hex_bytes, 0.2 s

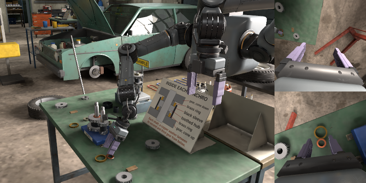R -125 680 1086, -46 87 -20, -39 0 92, 56. L 208 286 764, 0 100 0, 56 0 -83, 94. Base. Camera 732, 0 34 94, 100 -1 0

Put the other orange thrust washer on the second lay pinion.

7918048C4800800800670800800800800800800000800800800
